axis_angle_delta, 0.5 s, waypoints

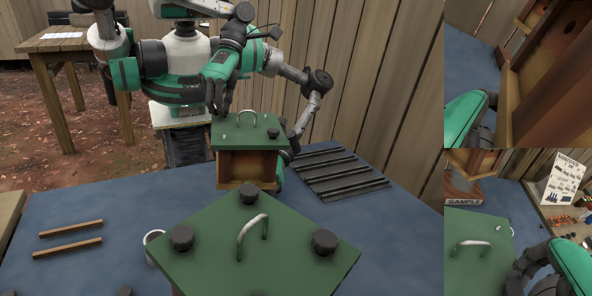R 409 18 257, 1 1 -100, 63 -78 0, 18, tips 13 30 124, 24 64 125, 6 62 125, -10 42 56, -22 42 51. L 475 64 58, 1 -95 -30, -100 -1 0, 78, tips 16 1 125, 24 -92 125, 6 -92 126, -10 -43 56, -22 -42 51. Base. Camera 994 -167 513, -82 26 -51, 30 95 0

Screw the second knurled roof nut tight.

right position: -0.1 0.1 0.0; rotation: -0.01 0.02 -1.00 34.0; gripper: 0.3; thumb: 0.6 1.8 -0.6; index: -0.2 -1.0 -0.3; middle: 0.0 -0.6 -0.3; ring: 0.0 0.0 0.0; little: 0.1 0.0 0.0
left position: 0.0 0.0 0.0; rotation: 0.43 -0.90 -0.04 0.1; gripper: 6.4; thumb: 0.2 -3.7 -0.2; index: -0.1 2.0 0.0; middle: 0.0 1.9 -0.2; ring: 0.0 0.0 0.0; little: 0.1 0.0 0.0
base: 0.0 0.0 0.0
